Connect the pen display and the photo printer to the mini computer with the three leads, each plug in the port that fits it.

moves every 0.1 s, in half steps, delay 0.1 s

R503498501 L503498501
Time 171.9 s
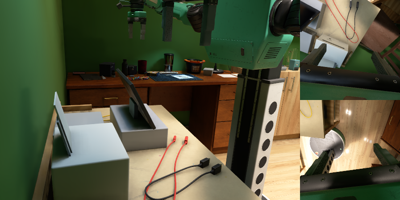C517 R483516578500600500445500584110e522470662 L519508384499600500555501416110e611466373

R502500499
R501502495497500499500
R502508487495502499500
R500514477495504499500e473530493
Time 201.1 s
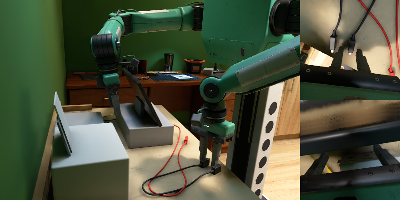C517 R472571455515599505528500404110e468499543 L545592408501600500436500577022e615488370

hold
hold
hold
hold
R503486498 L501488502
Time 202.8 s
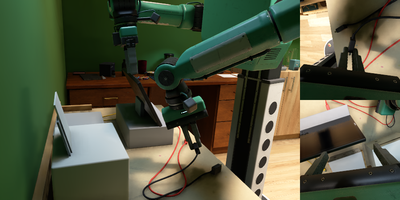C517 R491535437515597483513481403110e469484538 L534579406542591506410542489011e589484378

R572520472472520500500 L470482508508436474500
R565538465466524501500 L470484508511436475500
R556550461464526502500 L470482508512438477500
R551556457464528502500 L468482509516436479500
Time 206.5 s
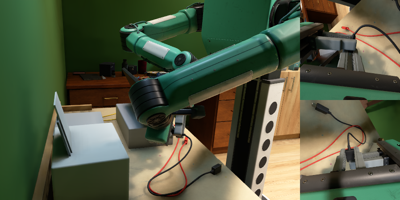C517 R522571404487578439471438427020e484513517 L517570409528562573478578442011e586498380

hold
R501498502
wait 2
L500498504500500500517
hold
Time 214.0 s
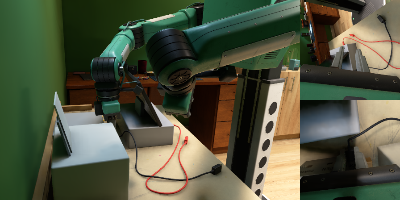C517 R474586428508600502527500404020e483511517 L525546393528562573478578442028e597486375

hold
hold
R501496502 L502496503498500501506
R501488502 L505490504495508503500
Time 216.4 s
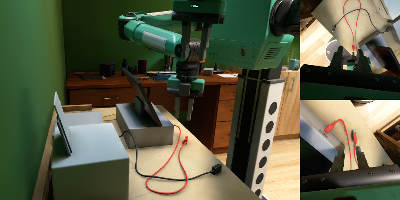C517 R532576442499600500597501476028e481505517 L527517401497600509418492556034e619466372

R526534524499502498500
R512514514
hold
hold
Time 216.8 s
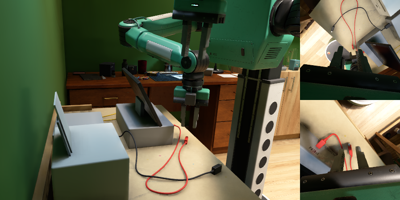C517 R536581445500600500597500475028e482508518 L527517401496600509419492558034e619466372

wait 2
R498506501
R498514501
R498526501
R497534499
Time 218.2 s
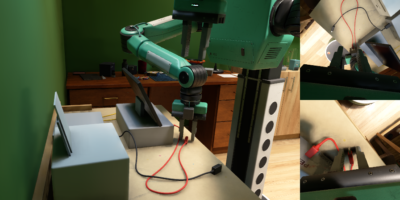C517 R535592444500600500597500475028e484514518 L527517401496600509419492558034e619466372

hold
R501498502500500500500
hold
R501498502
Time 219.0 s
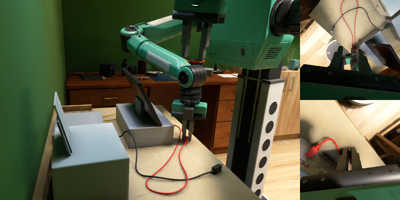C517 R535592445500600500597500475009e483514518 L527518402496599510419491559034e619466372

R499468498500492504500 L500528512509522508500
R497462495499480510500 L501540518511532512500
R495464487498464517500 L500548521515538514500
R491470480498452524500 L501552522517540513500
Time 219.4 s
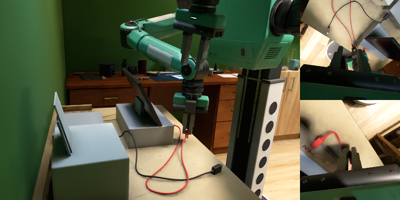C517 R534585443493600499599507490009e484508515 L527526404491598520436480574034e622473370

R489474474495444531500 L501552522518540511500
R488474472493440532500 L502550524519540510500
R488474472490440531500 L504548523519538510500
R488476472487440530500 L504548523519538510500e495532499
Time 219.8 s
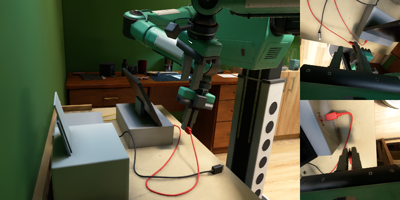C517 R531579436473595487590530531009e487498508 L527538409492593536462464585034e622482369

R487478473483440531500 L504548523520540507500
R488480475481442527500 L506548522521540504500
R488482475479442524500 L506550522522540501500
R489484476476442523500e482472517 L508550521522542501500
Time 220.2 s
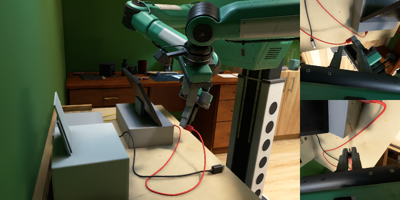C517 R528575430465585460559553561009e486490509 L528549413503586551490449586034e618490369

R492486479475444521500e481476523 L508548521522540501500
R496486481475448517500 L509546520521538500500
R497488488479462512500 L511546519519538496500
R500492496486476508500 L507540517519536496500
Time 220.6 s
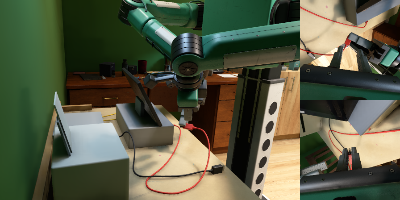C517 R527573425474571435527570566009e482487514 L530560417520577561514436576034e609498372

R501496497495488503500 L505530513512526497500
L505518509508516498500
L505508504
L502500503500502500500
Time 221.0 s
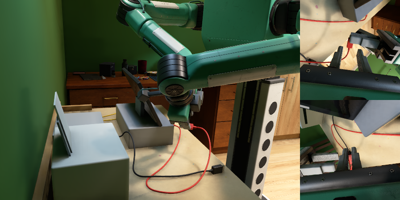C517 R527572424477570432522572566009e481487515 L531565418530572563523430568034e604502374

R500498504
hold
hold
hold
L504504507
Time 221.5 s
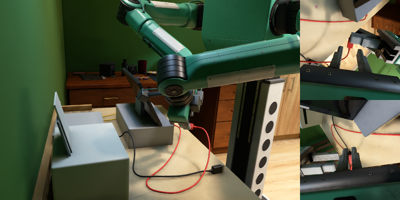C517 R527572425477570432523572566009e481487515 L531565418530572563523431568034e604502374

L507508512500502500500
L509516520
L511522526503500501500
L512524525503500501500
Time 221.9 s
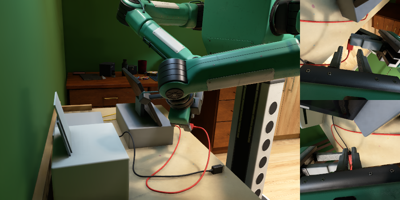C517 R527572425477570432523572566009e481487515 L532569422531571563524430568034e604504374

L511520524
L508514518
L504508511
hold
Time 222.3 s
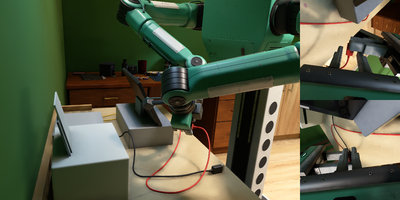C517 R527572425477570432523572566009e481487515 L534572425531571563524430567034e605506374

L502500503
L502498503500500500466
hold
hold
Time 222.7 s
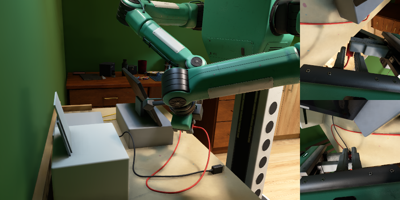C517 R527572425477570432523572566009e481487515 L534573425531571563524430567016e605506374

hold
hold
hold
R501498502498500501519
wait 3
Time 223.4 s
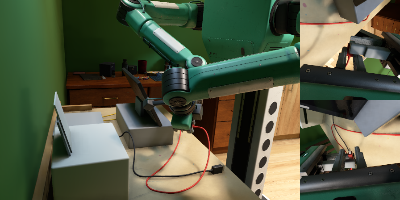C517 R527572425477569432522572566028e481487515 L534572425531571563524430567016e605506374

R501496506
R502490511
R507480519 L494496501498500501500
R510470529 L480492498498498501500
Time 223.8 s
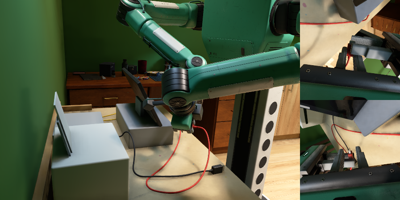C517 R527571426477569432522572566028e480486516 L534573425531571563524430567016e605506374

R512464537 L458482494497494502500
R520458542e489464518 L426474487493488504500
R516460539 L406466485490486503500
R508474526 L402466487488486503500e424478525
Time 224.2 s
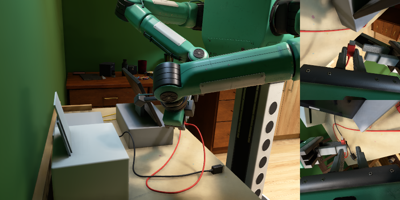C517 R530564433477569432522572566028e478479520 L522569423526573563521432570016e596504377

R506486515 L398470492483482503500e422472529
R502494508 L396474500477478504500
L399480512470474504500
L399488526463466503500
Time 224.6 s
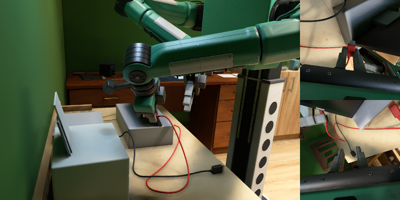C517 R531561436477569432522572566028e478478521 L500563421516582555511443582016e580498383

L409500539460462502500
L425508546459466501500
R501498502 L444518546461474497500
L461524548465480495500
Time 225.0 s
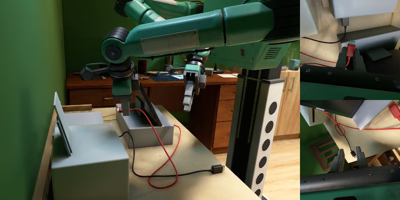C517 R531561436477569432522572566028e478478520 L482564430506595532489469594016e566491393

L470528548466484494500
L474528547466486494500
L481522539472488495500
L488514528482492497500
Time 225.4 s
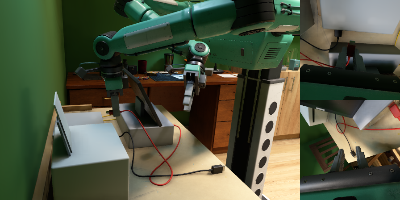C517 R531561436477569432522572566028e478478520 L475570440508599508476494597016e554488406

L495506515490496499500
hold
hold
hold
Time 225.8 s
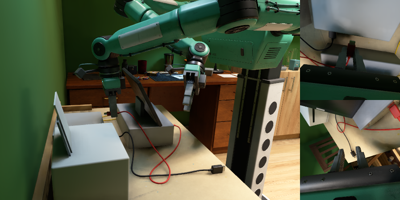C517 R531561436477569432522572566028e478478520 L473572442509600502473501596016e552488409

hold
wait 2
L503500501
hold
L503498501
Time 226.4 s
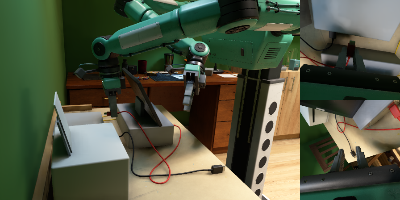C517 R531561436477569432522572566028e478478520 L473572442509600502474500596016e552488408

hold
hold
L504504502
L505514504
L504528507
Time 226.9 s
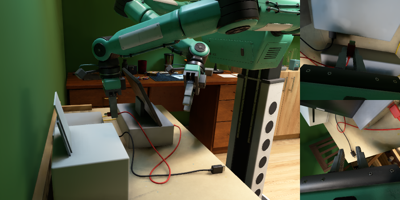C517 R531561436477569432522572566028e478478520 L474573442509600502474500596016e552489408

L503540505502500499500
L502546503
L501544502
L501534502499500503500
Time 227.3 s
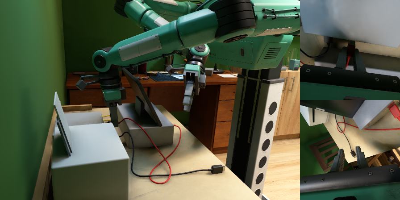C517 R531561436477569432522572566028e478478520 L474583443509600503474500596016e551495410

L503524501
hold
L501500502
hold
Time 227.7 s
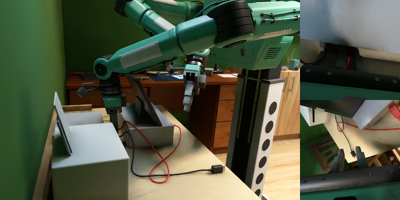C517 R531561436477569432522572566028e478478520 L474586443508600503473500596016e551497410

hold
L497498499
L492498498
L489498497499500498500
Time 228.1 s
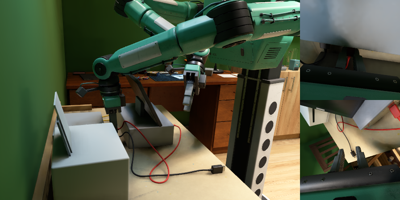C517 R531561436477569432522572566028e478478520 L473586443508600503473499596016e550497411

L489498497
L492500498
hold
R500500500 L495500499
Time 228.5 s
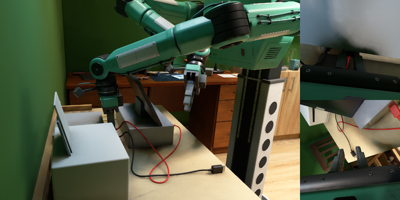C517 R531561436477569432522572565028e478478520 L472586442510599503474500596016e549498413

hold
hold
L490500499
L485500497
L481500495
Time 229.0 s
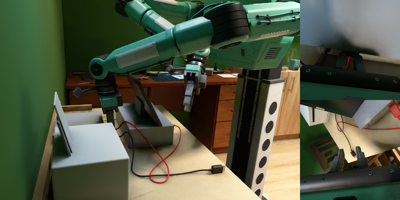C517 R531561436477569432522572566028e478478520 L471586442510599503474500596016e548499414

L479500496
L484500496
hold
L484500496
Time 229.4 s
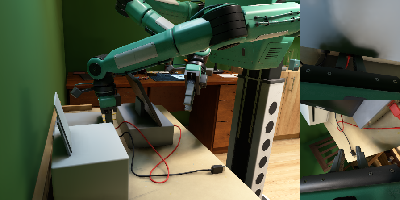C517 R531561436477569432522572566028e478478520 L471586442511599503473500596016e548499415

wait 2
L495500499
L503500501
L505500501
hold
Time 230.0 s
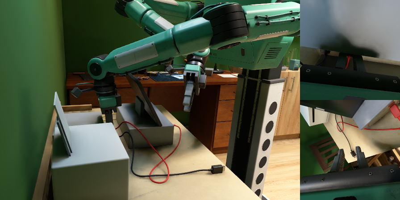C517 R530561436477569432522572566028e478478521 L471586442509600502473500596016e549498413

hold
hold
L501498502500500500513
hold
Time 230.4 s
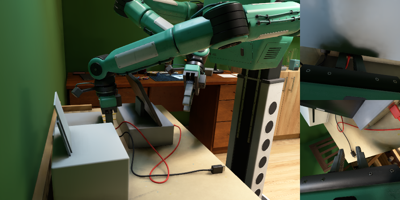C517 R530561436477569432522572565028e478478520 L471586442509600502474500596018e549498413

hold
hold
R501498502500500500510
R503498505503502501500 L500488500
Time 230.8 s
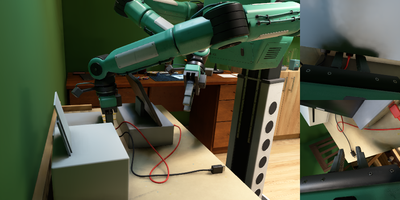C517 R531561436477569432522572566028e478478520 L471586442509600502473500596029e549498413

R507500508506506503500 L500476500e498482504
R513500511513510506500 L502456496e500474496
R517498518518516508500 L507440489e508466486
R520498523525520511500 L518430471
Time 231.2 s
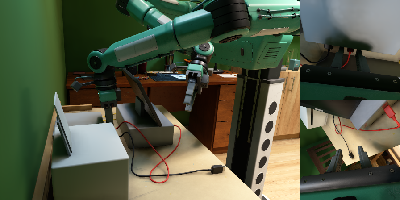C517 R533561438469574440525567570038e482475515 L471578441509600502474500596029e550492411

R521496525526520513500 L528424452
R524500525525518511500 L538432439500502500500
R519496521522516510500 L544436433498502501500
R513496515516512507500 L557448435498502501500
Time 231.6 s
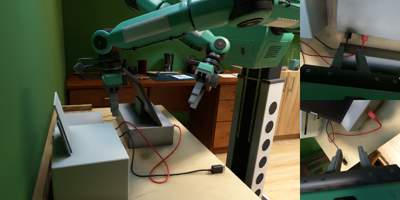C517 R537561443456580460530555578038e491472505 L478563428508600502475500597029e559482400

R509496511510506506500 L570456437501504502500
R504498507 L580472442501504502500
L588486449499502503500
R499498503500502500500 L593504458499502503500
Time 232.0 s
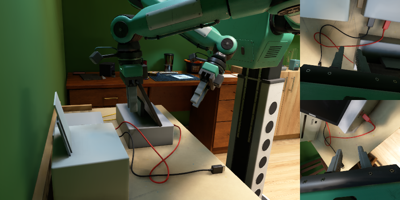C517 R538561444453581465531552579038e494471502 L495557414506600501477500597029e577476385

L594516467499502503500
L597526472499502503500e579504461
L598532474498502501500e584502465
Re501494502 L597536476498502501500
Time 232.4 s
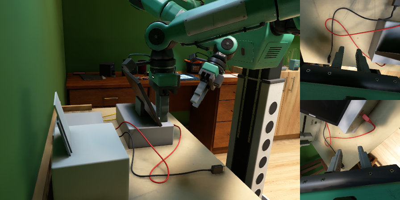C517 R538561444453581465532552579038e493472503 L516562407503600500478500598029e596476376

L595540480499502503500
R502500503 L594544483
L597550483
L590548485499500503500
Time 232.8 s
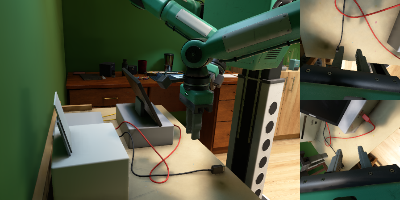C517 R538561444453581465532552579038e494471503 L537572402502600500479500598029e615480370

L583542487
L561530490
L539520496500500500500
L518508499
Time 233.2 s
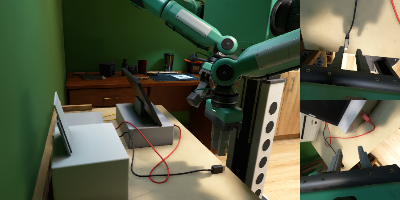C517 R538561444453581465532552579038e494471503 L550580399500600500479500598029e628484369

hold
L501498502
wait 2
L504504502500498500500
L507514500500496500500
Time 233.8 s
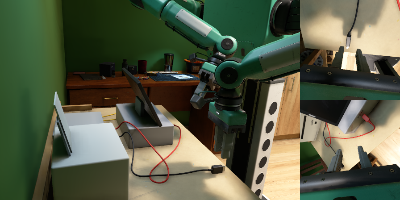C517 R538561444453581465532552579038e494471503 L551581399500600500479500598029e629485369

L511526498500496500500e496510500
L511534498500496500500e497512499
L506536499500496500500e488514500
L503532501
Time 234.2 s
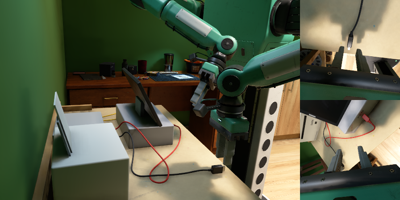C517 R538561444453581465532552579038e494471503 L553587398500600500476500597029e628487369

L502522503
L502514503
L501506502
hold
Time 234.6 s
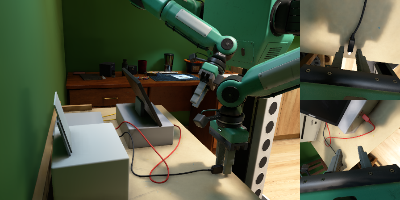C517 R538561444453581465532552579038e494471502 L553592398500600500475500597029e627489369

hold
L501496502500500500471
hold
hold
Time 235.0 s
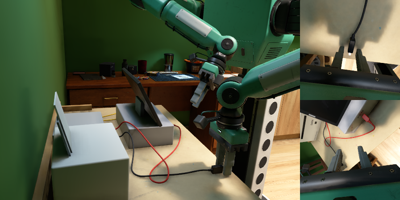C517 R538561444453581465532552579038e494471502 L553592398500600500475500597016e627489369

hold
L500498504
hold
hold
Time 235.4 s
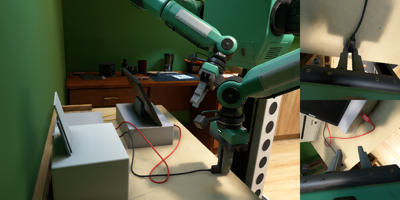C517 R538561444453581465532552579038e494471502 L553592398500600500475500597011e627489369

hold
L501498502
hold
L501490502
L499480503498498501500
L497468506496490500500
L494462513491482496500
